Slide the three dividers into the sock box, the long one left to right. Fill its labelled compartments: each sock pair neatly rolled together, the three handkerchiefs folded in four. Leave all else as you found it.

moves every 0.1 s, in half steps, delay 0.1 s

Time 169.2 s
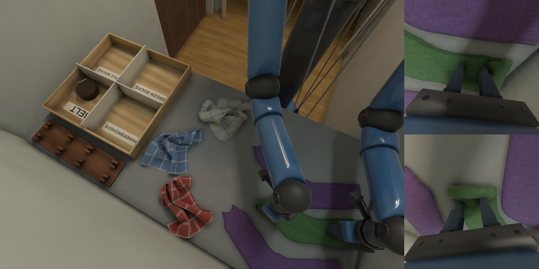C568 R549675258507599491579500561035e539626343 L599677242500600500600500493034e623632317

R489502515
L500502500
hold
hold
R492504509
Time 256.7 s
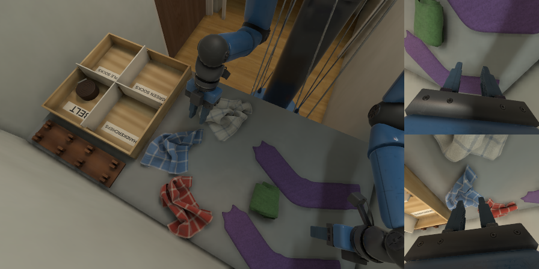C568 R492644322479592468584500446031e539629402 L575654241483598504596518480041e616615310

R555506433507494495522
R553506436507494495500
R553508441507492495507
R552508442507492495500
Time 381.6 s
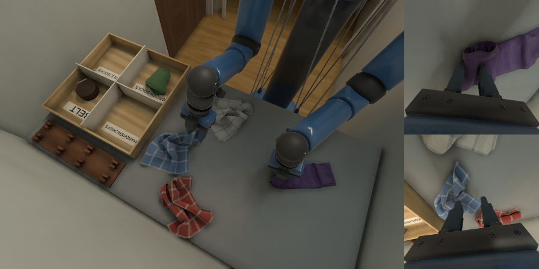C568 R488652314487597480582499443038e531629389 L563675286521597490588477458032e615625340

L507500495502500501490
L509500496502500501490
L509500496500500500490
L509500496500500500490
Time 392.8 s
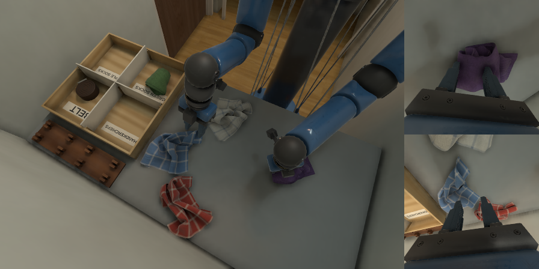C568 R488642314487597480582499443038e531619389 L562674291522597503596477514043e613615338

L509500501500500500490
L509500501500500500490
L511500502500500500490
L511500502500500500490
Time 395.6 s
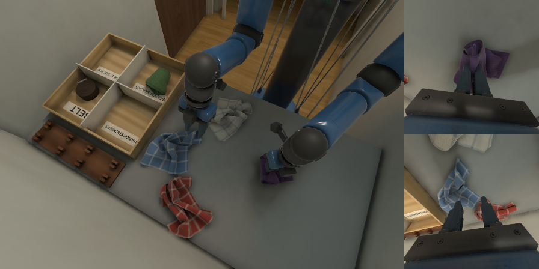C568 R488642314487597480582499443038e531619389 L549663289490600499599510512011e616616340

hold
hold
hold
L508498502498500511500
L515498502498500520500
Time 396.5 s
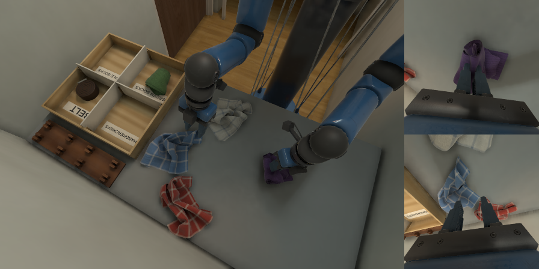C568 R488642314487597480582499443038e531619389 L553663289471596497595529511011e628619348

L521500503498500524500
L524502502496500523500
L526504503496500523500
L526508503498500524500
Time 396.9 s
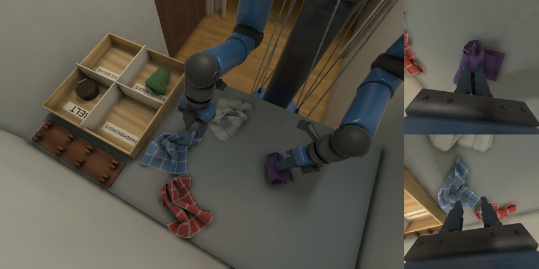C568 R488642314487597480582499443038e531619389 L558663290454589495588546510011e636619356

L524510502498500524500
L521512503497500521500
L519514504498500520500
L517516503497500517500
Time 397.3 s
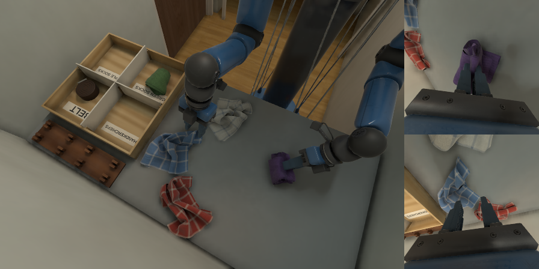C568 R488642314487597480582499443038e531619389 L563665291440580494579560509011e640619364

L515518502498500515500
L513520501498498515500
L507512500
L502504501
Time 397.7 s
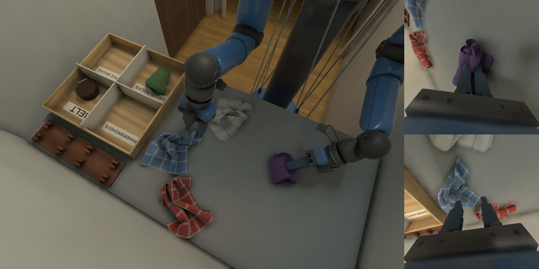C568 R488642314487597480582499443038e531619389 L567669291431572492572569508011e641618368

hold
hold
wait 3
L506500501501502503500
L512502503
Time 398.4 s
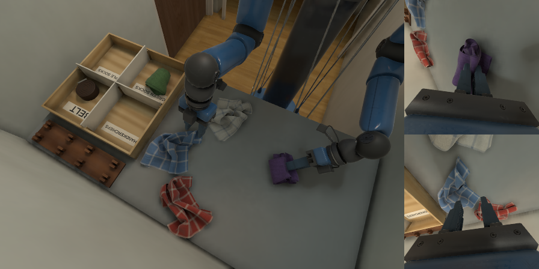C568 R488642314487597480582499443038e531619389 L567669291431572492572569508011e641618368

L512502503501500503500
L511502502499500502510
L506502501499500502500
L502502501499500502512
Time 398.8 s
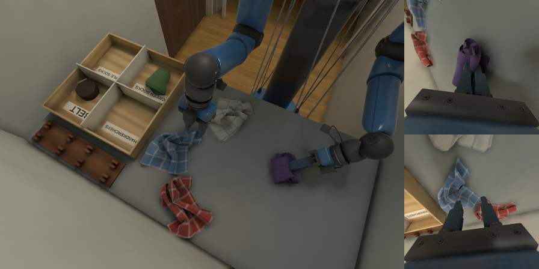C568 R488642314487597480582499443038e531619389 L569670291430571492570571508011e641618369

hold
hold
hold
L502500501500500500497
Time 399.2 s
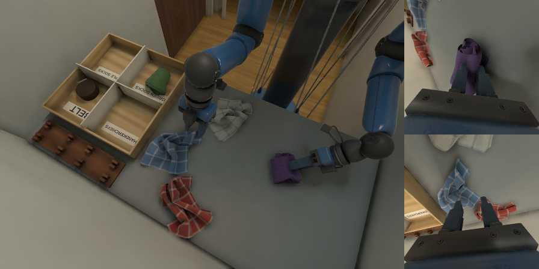C568 R488642314487597480582499443038e531619389 L569670291429570492570571507023e641618369

hold
L500500500500500500509
hold
L500500500501500498507
L502498501
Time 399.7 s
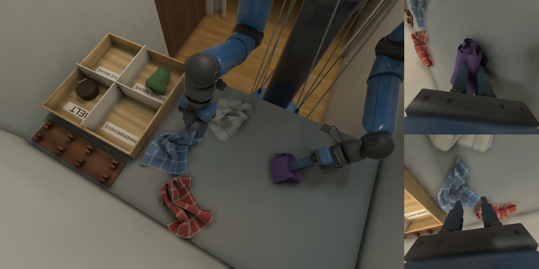C568 R488642314487597480582499443038e531619389 L569670291430571492570571508027e641618369

L503496499501500498504
L504496500
L509496501499500497503
L515494502501500494500
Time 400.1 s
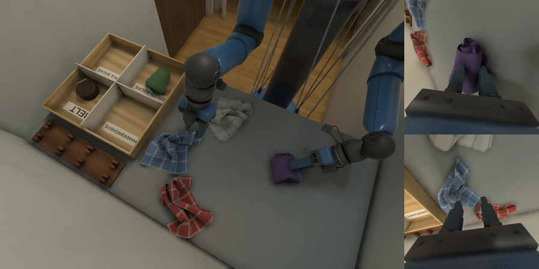C568 R488642314487597480582499443038e531619389 L570670292430572493571570508034e641618370

L519492504502500489500
L520492502502500489500
L521490503502500489504
L518482501502502485500
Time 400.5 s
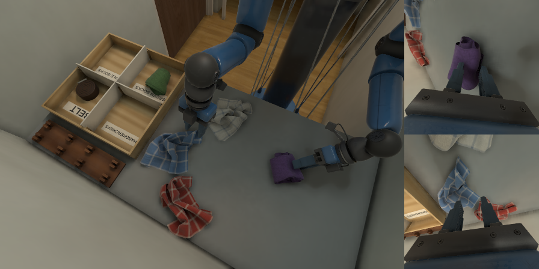C568 R488642314487597480582499443038e531619389 L574668292436576493576565509038e641618370

L514478504501506482500
L511472502500506479500
L511468502502506480500
L511468502502506480500
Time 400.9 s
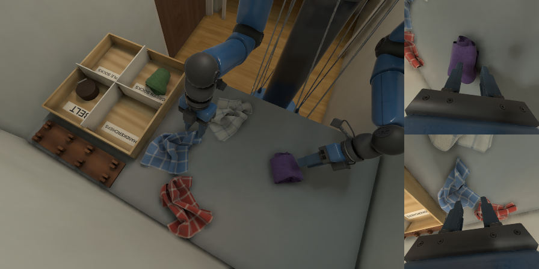C568 R488642314487597480582499443038e531619389 L578663293447585496584553506038e640618368

L513474498502508480503
L514478492499512481500
L516482484499516481500
L521484475499518481500
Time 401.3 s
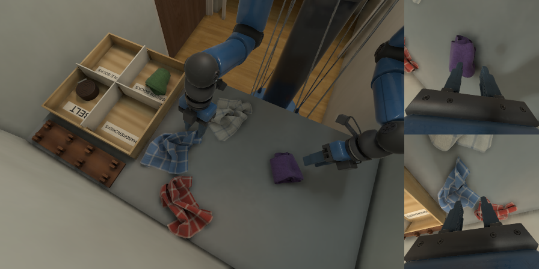C568 R488642314487597480582499443038e531619389 L581657291460591500591540500038e638619361

L526484464497518482500
L529486454497518482500
L531488446499518481500
L534490437499518481500
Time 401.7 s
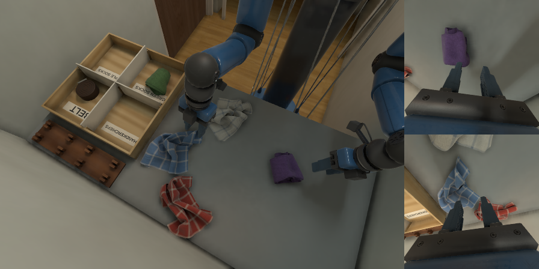C568 R488642314487597480582499443038e531619389 L586654283473596503595527486041e633619350

L538490430497518482500
L540492424497518482500
L539494425497516482500
L525496452498510487500
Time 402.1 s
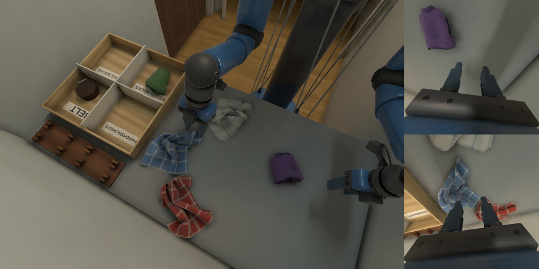C568 R488642314487597480582499443038e531619389 L595652267486599504595514473041e628617335

hold
L500500500
hold
hold
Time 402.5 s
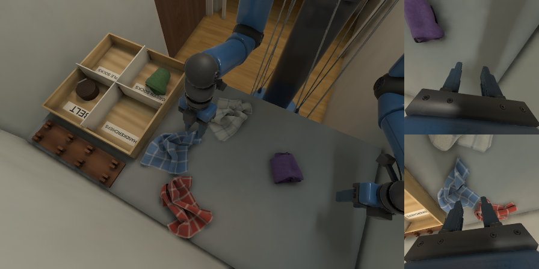C568 R488642314487597480582499443038e531619389 L597652263490599504595510470041e627616333

hold
R531502486502492501506
R563506472504484500512
R574508469505480499500
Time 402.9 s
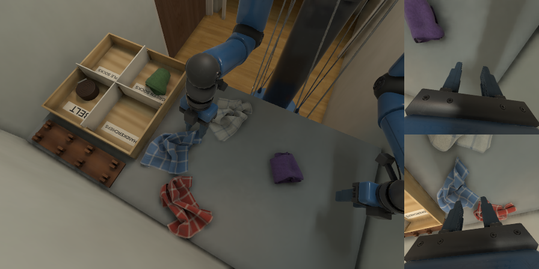C568 R492642312487597480584500446038e532619388 L597652263490599504595510470041e627616333

R571510469504480498518
R570510471504482498500
R569510473504482498506
R566512474504480498500
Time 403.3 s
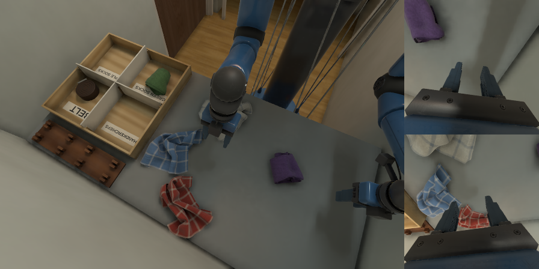C568 R508644305491598482591501459062e532619386 L597652263490599504595510470041e627616333

R565512475501480498506
R564514477501480498500
R563514479504482498506
R560514479504482498500
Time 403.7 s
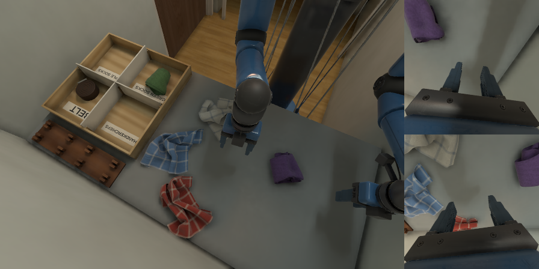C568 R522647300494598483596501473074e533618383 L597652263490599504595510470041e627616333

R559514481504480498505
R558514483504480498500
R558516483504482498503
R556516484505484499500
